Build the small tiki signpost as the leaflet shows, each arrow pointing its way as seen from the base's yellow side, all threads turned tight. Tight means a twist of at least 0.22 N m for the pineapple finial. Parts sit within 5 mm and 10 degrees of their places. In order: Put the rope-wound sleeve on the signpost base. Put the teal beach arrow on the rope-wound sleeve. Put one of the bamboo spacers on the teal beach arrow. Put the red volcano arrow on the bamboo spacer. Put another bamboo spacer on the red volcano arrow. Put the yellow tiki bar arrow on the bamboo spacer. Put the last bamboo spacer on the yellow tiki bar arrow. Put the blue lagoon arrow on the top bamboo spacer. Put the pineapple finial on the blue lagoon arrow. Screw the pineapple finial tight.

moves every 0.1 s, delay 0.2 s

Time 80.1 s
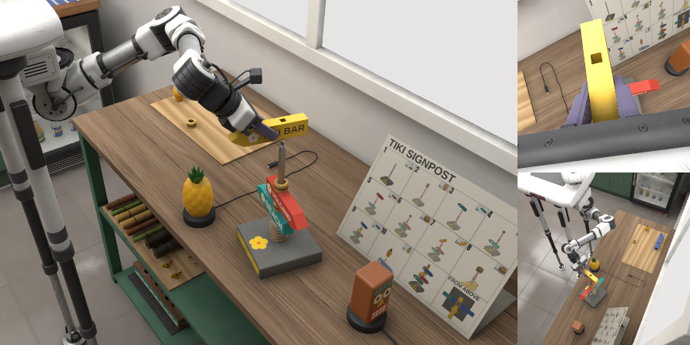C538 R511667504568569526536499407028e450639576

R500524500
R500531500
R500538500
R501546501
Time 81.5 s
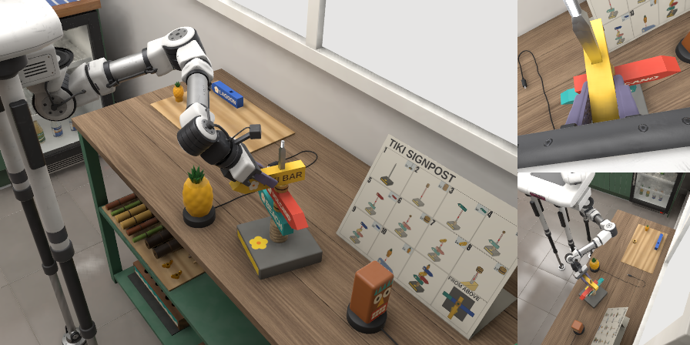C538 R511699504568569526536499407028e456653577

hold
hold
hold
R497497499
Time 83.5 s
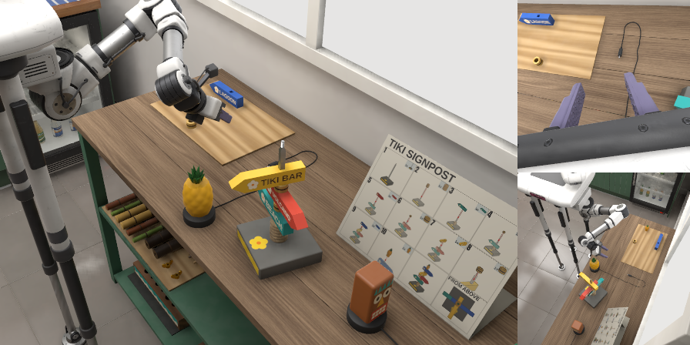C538 R476691562535569563588499452055e437639610

R482519551500483500500
R482522549500484500500
R483524547501484500500
R484527546501484500500
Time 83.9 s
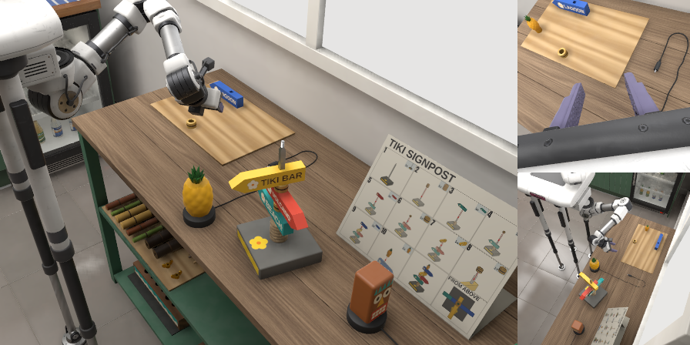C538 R468699585518570570597499476055e426639624

R484529545500485500500
R484530543499486500500
R485531543500486500500
R485531542500485500500
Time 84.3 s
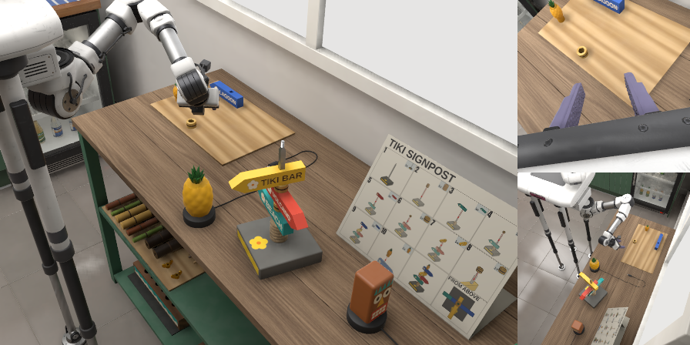C538 R461711605501569572600499500055e416644635

R484531542500486500500
R484531542500486500500
R485531542500486500500
R485531542500486500500
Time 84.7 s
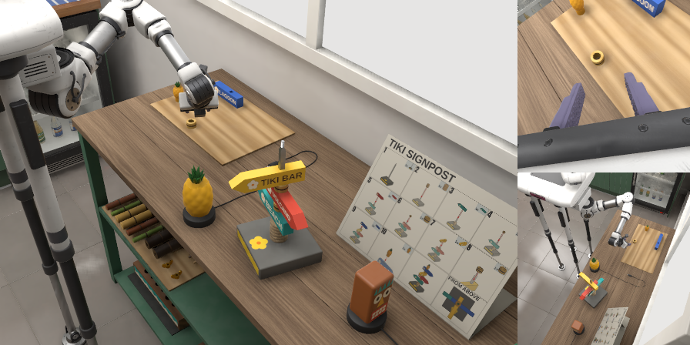C538 R454725624485570570598499522055e407651643

R485532541500486500500
R486529538500487500500e490507505
R492517523500492500500e495497501
R497505508e499496499
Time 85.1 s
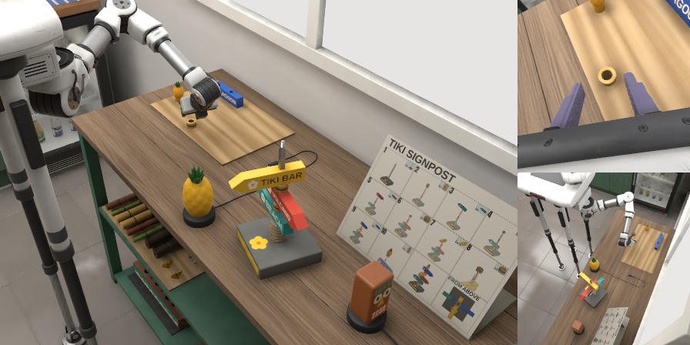C538 R448739642470570565590499543055e399658649

hold
hold
R498514504
R496528508
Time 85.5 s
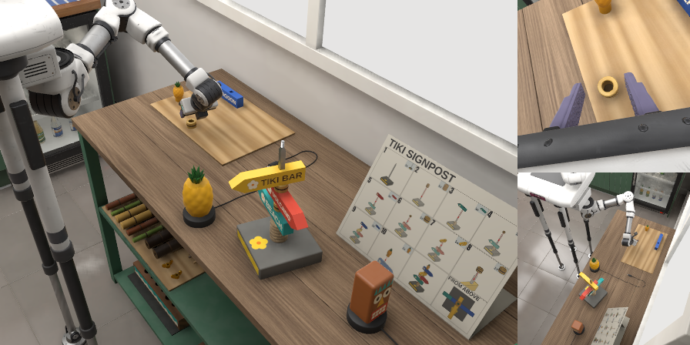C538 R446741646467570564588499547055e398657649

R496529509
R497522507
R498512503
hold
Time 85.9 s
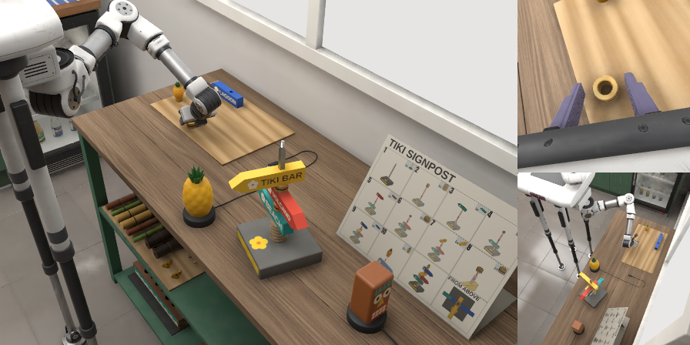C538 R445752650467570564588499547055e399663650

R500500500
R500499500500501499460
R500500500500500499460
R500500500500500500460
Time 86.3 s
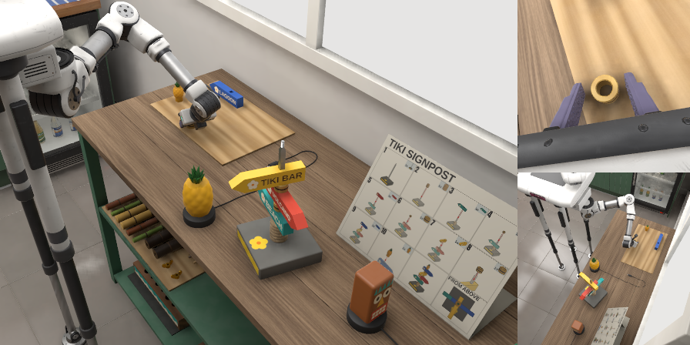C538 R444754650467570564589499547055e399665650

hold
R500500500500500500460
R500500500500500500468
R500496500
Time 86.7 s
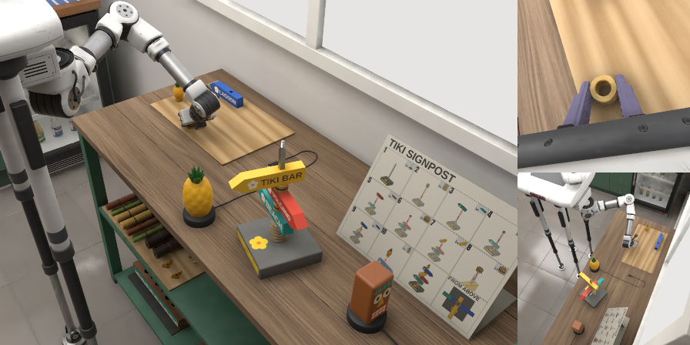C538 R444754650468570564589499546032e398664650

R501476500
R501456498500501500500
R503448492500504500500
R507450485500507500500
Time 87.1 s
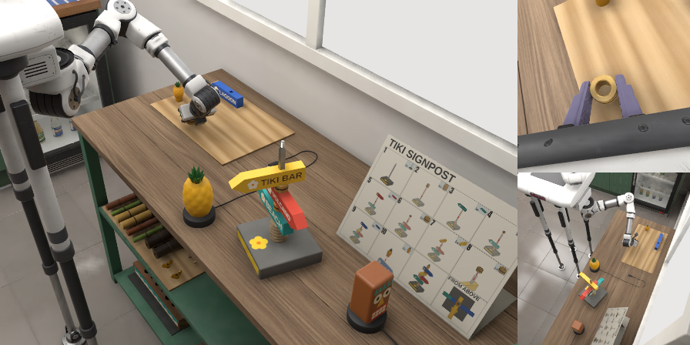C538 R445747650468570564589499546032e397662650

R513456475500511501500
R517463467501515501500
R519471462501518500500
R519477461500519500500
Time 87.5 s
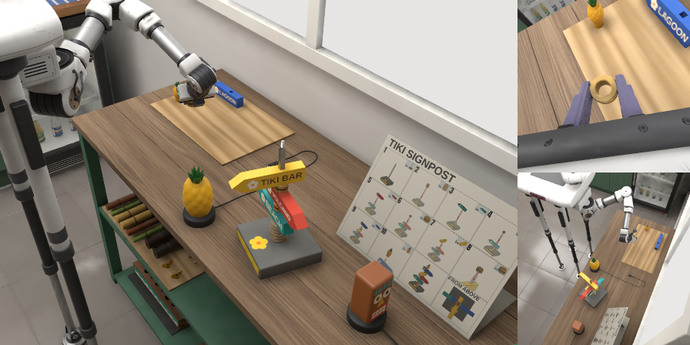C538 R449726641477570568594499533032e394647646

R520480460499519500500
R520481459500518500500e517499493
R520481459500518500500e519507496
R520481459500519500500e519502493
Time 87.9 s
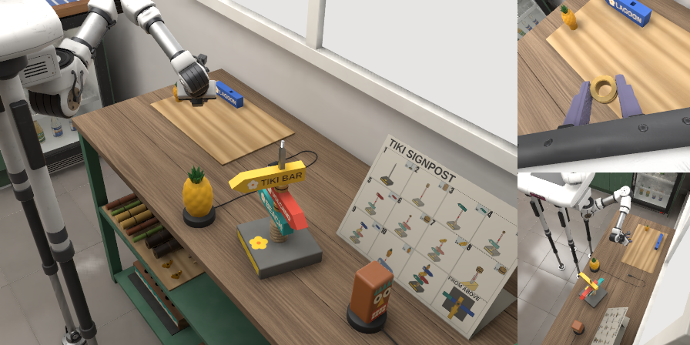C538 R457716624497569572600499505032e400640641

R520480459500519500500e519495487
R520480458500519500500
R520480458500519500500
R520480458500519500500
